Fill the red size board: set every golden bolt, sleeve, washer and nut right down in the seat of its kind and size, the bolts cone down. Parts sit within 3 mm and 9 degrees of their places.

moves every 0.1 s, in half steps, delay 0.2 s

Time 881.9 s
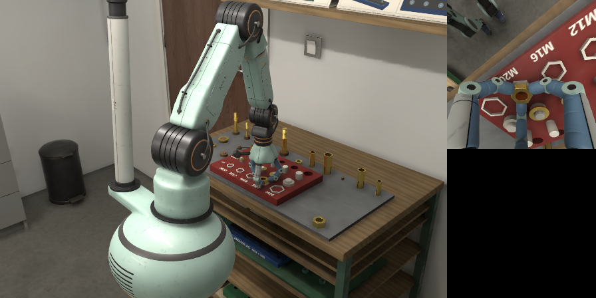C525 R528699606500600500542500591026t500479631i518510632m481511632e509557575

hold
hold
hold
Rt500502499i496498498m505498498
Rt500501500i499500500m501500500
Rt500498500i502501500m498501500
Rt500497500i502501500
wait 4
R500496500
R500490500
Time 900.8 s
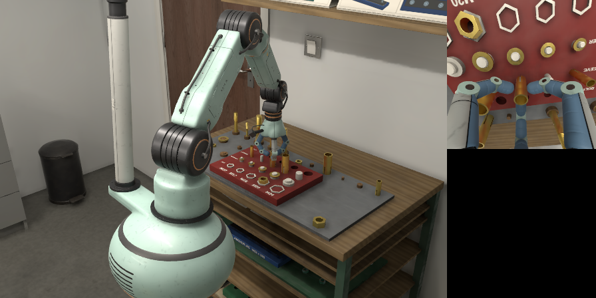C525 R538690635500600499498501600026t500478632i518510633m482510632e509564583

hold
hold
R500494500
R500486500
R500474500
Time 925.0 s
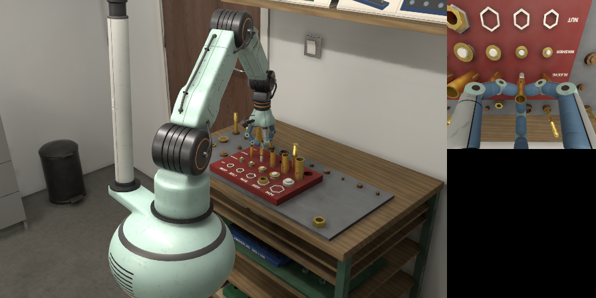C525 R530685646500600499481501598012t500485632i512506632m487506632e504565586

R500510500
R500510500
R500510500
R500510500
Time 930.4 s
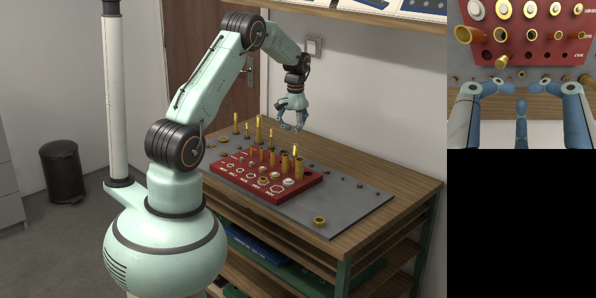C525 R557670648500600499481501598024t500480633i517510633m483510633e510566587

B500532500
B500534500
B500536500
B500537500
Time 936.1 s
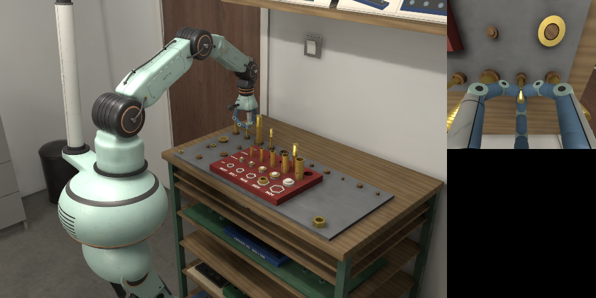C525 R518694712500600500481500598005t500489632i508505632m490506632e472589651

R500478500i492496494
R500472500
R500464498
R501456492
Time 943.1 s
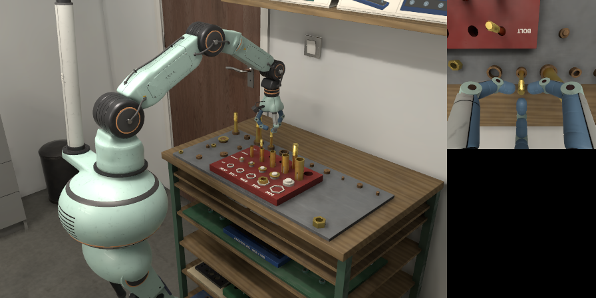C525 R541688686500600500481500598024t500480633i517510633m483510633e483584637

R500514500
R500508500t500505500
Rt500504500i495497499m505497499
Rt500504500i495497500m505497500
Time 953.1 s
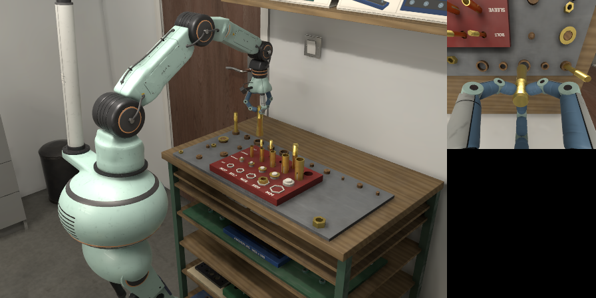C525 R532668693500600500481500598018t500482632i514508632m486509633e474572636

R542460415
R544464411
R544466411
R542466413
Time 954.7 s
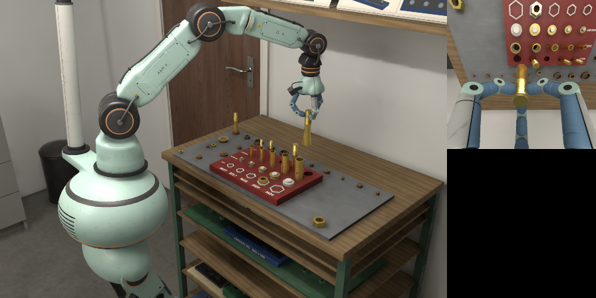C525 R568651622500600501481499598018t500482632i515508632m486509633e487565602

R500574500
R500560500
R498540500
R498524500
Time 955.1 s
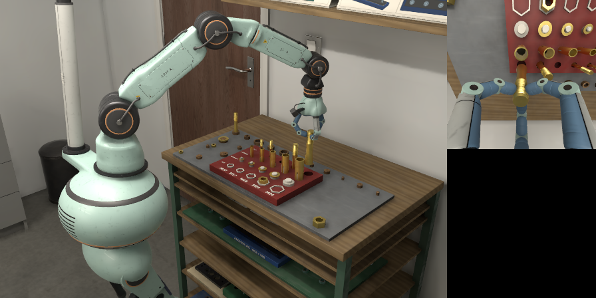C525 R568668620500600500481500598018t500482632i514508632m486509633e492570603

R500512500
R500506500
hold
hold
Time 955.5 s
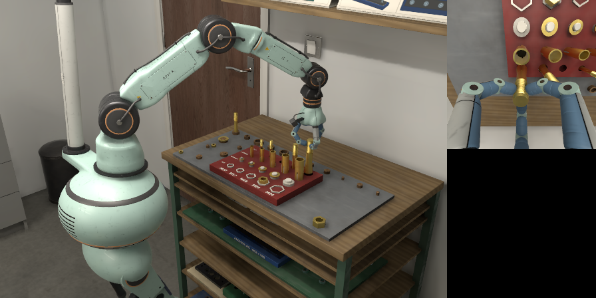C525 R568674620500600500481500598018t500482632i514508632m486509633e493572603

Ri480490484m519485482
hold
hold
R500500500
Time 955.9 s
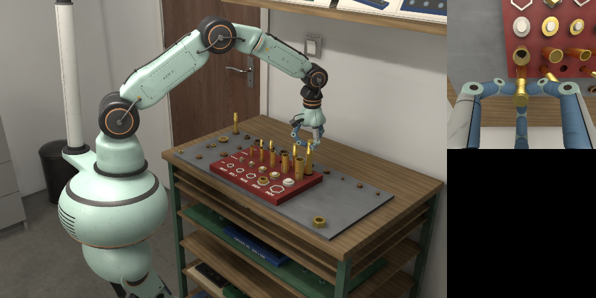C525 R568674620500600500481500598018t500482632i514508632m485508633e493572603

R500502500
R500504500
R500506500
R500508500
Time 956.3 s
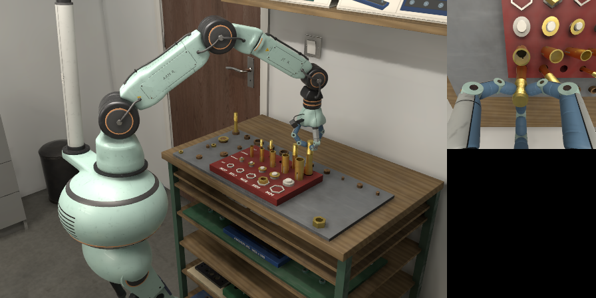C525 R568675620500600500481500598018t500482632i513508632m485508633e493572604

R500506500
R500506500
R500506500
R498508500t500515489i482489484m521487481
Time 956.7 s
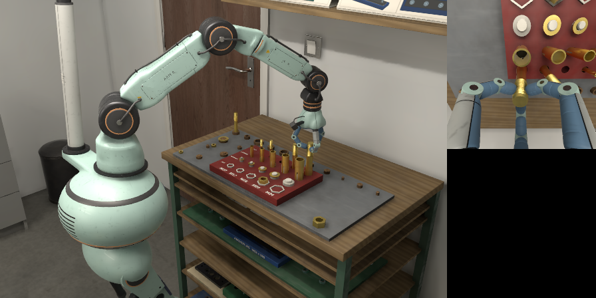C525 R569676620500600500481500598018t500482632i513508632m485508633e494573604

R498506500
R500506500
R500508500t500512492i486491488m517489486
R500506500t500504498i495497497m506496497
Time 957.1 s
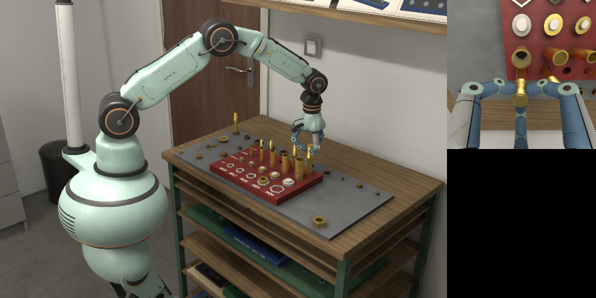C525 R568679620500600500481500598018t500482632i513508632m485507633e494574604

R500500500t500499500i501500500m499500500
Rt500497500i503502500m497502500
Rt500495500i504503500m496502500
Rt500494500i506503500m495504499
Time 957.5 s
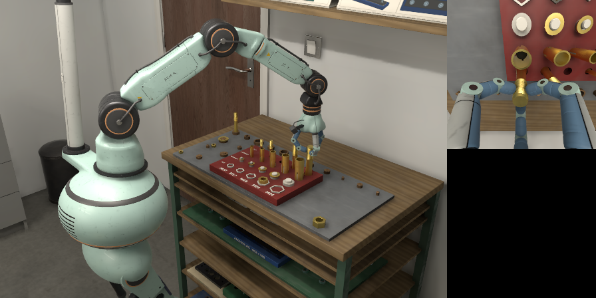C525 R569679620500600500481500598021t500480633i515509632m483508633e494574604

Rt500497500i506503500m497503499
Ri504501500
Rt500501500i501500500
R500496500
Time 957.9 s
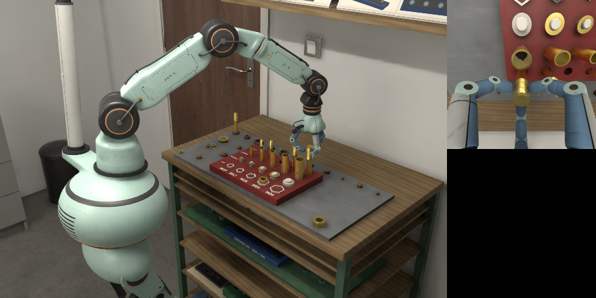C525 R569680620500600500481500598032t500476633i521512632m479512632e494574604

R500490500
R500478500
R500464500t500499500i501500500
R498462506
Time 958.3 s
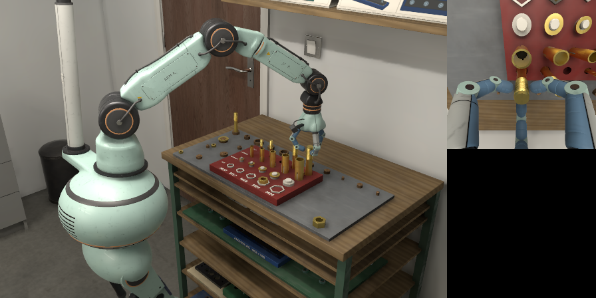C525 R569676620500600500481500598031t500476633i521512632m479512632e494573604

R497466520
R495482540
R490500563500502500500
R489518577500504500500
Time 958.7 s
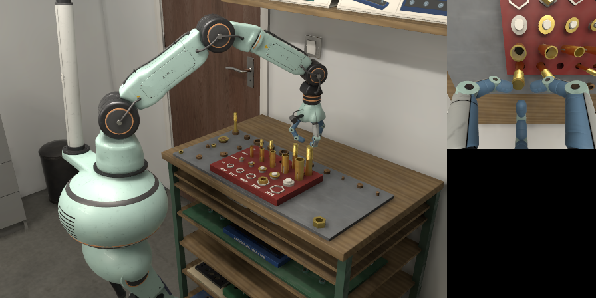C525 R568670625500600500481500598033t500476633i521512632m479512632e492571605

R488530587500504500500
R488546585500504500500
R489562577502504500500
R494576559
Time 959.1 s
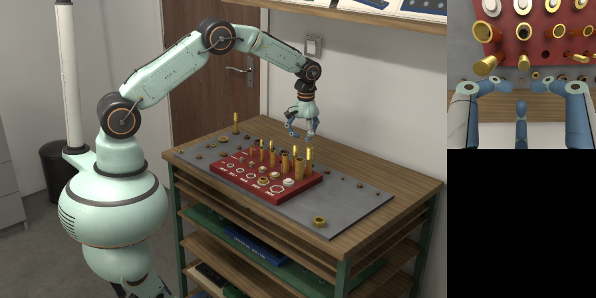C525 R566677642500600500484500599033t500475633i521512632m479512632e492577614

R497584538502502500500
R497580518500504500500
R498566506
R500546500
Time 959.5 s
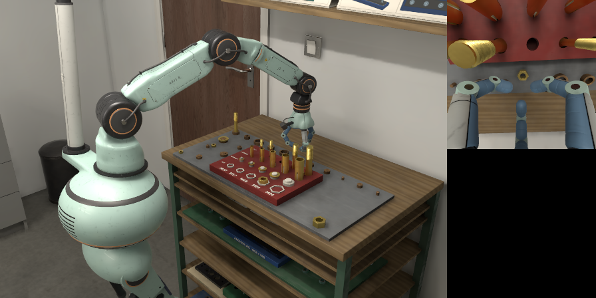C525 R565694651499600500486500599033t500475633i521512632m479512632e496588621

R500530500
R500516500
R498510500
hold
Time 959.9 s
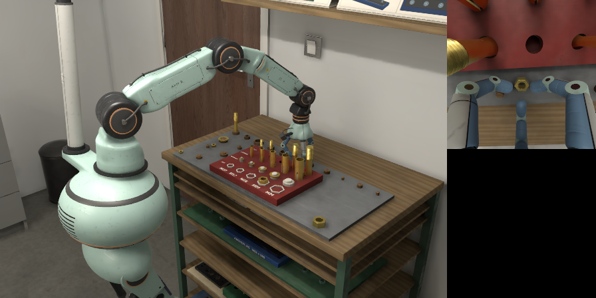C525 R565701652500600500486500599033t500475633i521512632m479512632e497592621

R500502500
hold
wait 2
R500508500500498500500
R500516500500496500500
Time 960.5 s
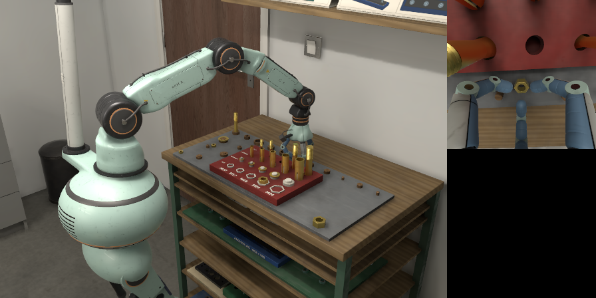C525 R564702652500600500486500599033t500475633i521512632m479512632e497593621

R500518500500496500500
R500516500t500505500i496498500m504498500
R500512500
R500508500t500505500i496498500
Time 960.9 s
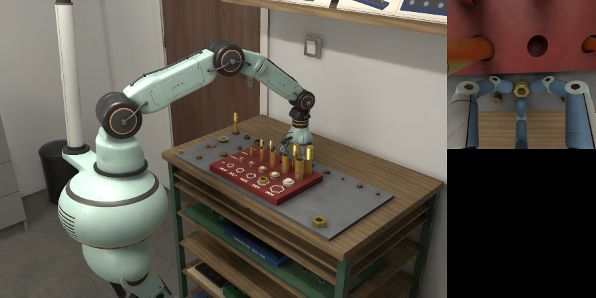C525 R564705652500600500484500599032t500476633i521512632m480512632e498595622

Rt500504500i496498500m504498500
Rt500503500i496498500m504498500
Rt500498500i496498500m504498500
Rt500500499i498499499m501499499
Rt500502498i496498497m504497497
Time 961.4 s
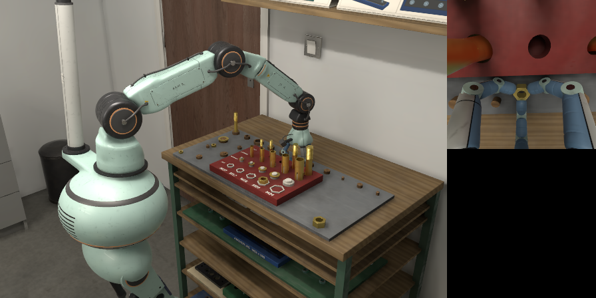C525 R564706652500600500484500599021t500480633i516509633m484509633e498595622

Rt500506497i493496495m507496495
Rt500506497i493496495m508496495
R500494500
R500486500
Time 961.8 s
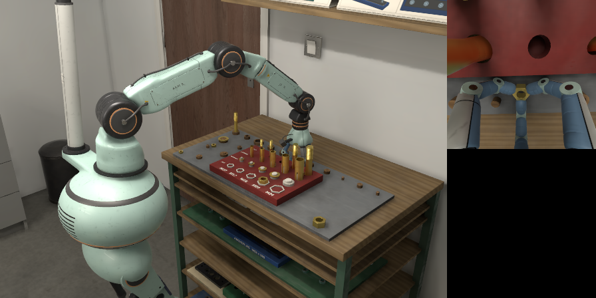C525 R564706652500600500484500599019t500482632i515508632m485508632e498596622

R500472500
R500456500500502500500
R500434500500506500500i493497496
R498420498500510500500
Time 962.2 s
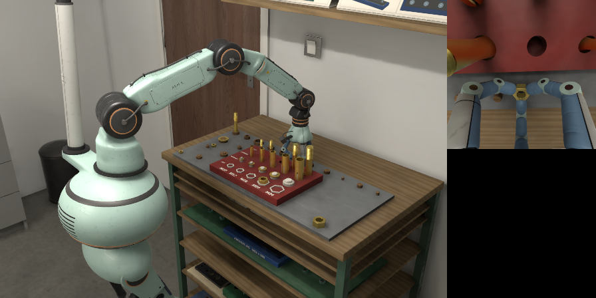C525 R564700652500600500485500599019t500482632i515508632m485508632e497592621

R491412493500514500500
R481414485500514502500
R464428472500514502500
R445444460500516500500
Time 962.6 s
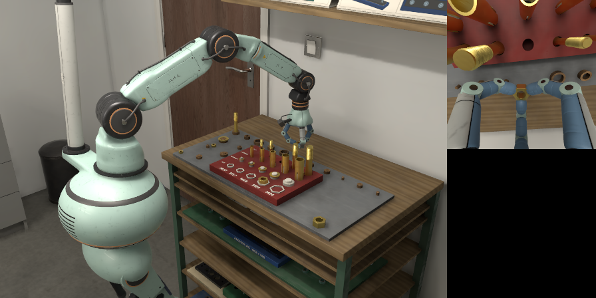C525 R562682650500600500494500600019t500482632i515509632m485508632e492579618

R430460449500518500500
R424476443500518502500
R422490439498518502500
R419500437498518502500
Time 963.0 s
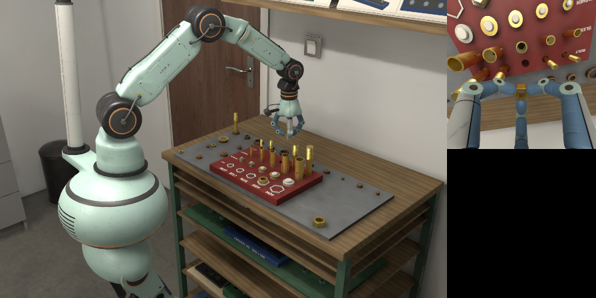C525 R546673638501600501508499600019t500482632i515509632m485508632e481562612

R418508440500518502500
R418516440500518502500
R426528443498516502500
R430544447498514502500
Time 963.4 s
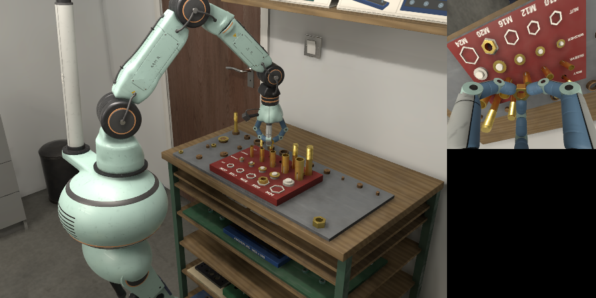C525 R529675625500600501521499598019t500482632i515509632m485508632e471551606

R447560460500514500500
R464568474500512500500
R481568485498508502500
R494558494498506500500
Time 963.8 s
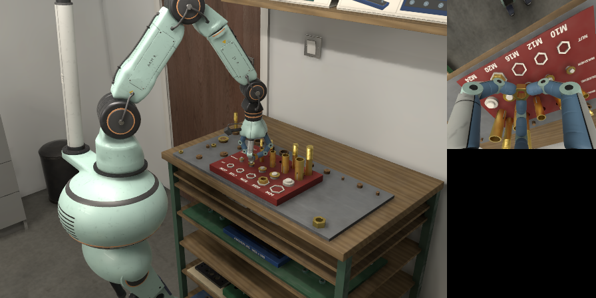C525 R519687618500600501530499595019t500482632i515509632m485508632e472551604

R500540498
R500524500
R500512500
R500508500m508497496
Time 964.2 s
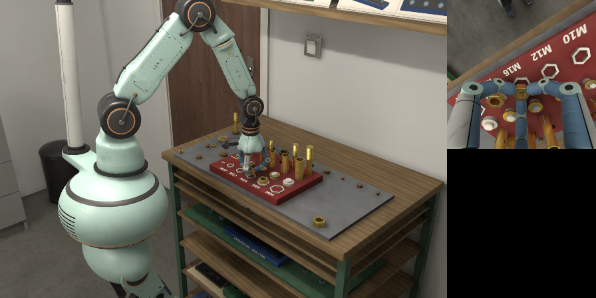C525 R518696617500600500533500595019t500482632i515509632m485508632e478557606

hold
hold
hold
R500502502
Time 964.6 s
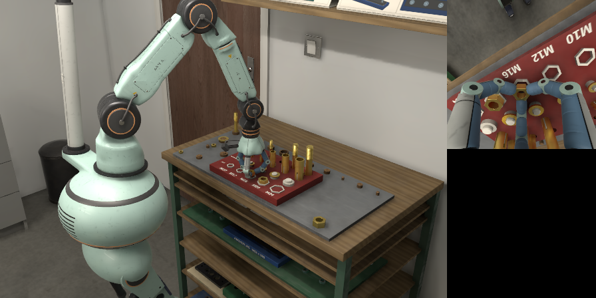C525 R518697617500600500532500595019t500482632i515509632m485509632e479557606

R500504502
R498506502
R498506500
R500504500
R502504500
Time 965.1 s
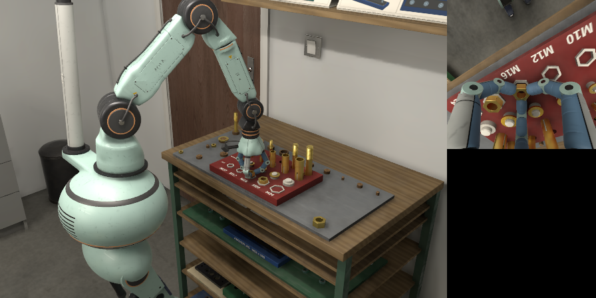C525 R518698617500600500532500595019t500482632i515509632m485509632e479558607

R500504500
R500504500
R500504500
R500504500
